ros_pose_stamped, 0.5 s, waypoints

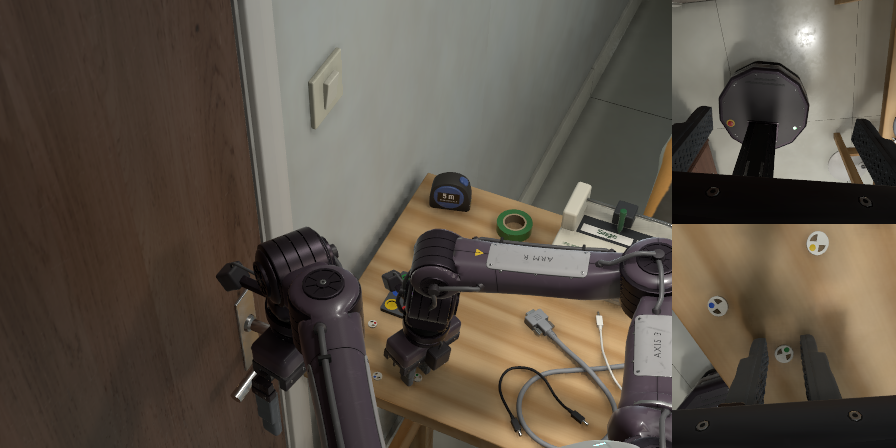R 497 -398 14, 13 -3 -99, -24 -97 0, 25. L 437 -81 386, 0 0 -100, 0 -100 0, 110. Camera -73 463 1439, 44 -53 -73, -79 -61 -4
right_pose: {position: {x: 0.4972, y: -0.3977, z: 0.0140}, orientation: {x: 0.990, y: -0.122, z: 0.067, w: 0.008}}
right_gripper: {position: 0.0250}
left_pose: {position: {x: 0.4367, y: -0.0808, z: 0.3862}, orientation: {x: -1.000, y: 0.000, z: 0.001, w: 0.001}}
left_gripper: {position: 0.1100}

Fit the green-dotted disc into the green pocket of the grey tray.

right_pose: {position: {x: 0.4989, y: -0.3981, z: 0.0241}, orientation: {x: 0.990, y: -0.122, z: 0.073, w: 0.009}}
right_gripper: {position: 0.0109}
left_pose: {position: {x: 0.4367, y: -0.0807, z: 0.3862}, orientation: {x: -1.000, y: 0.000, z: 0.001, w: 0.001}}
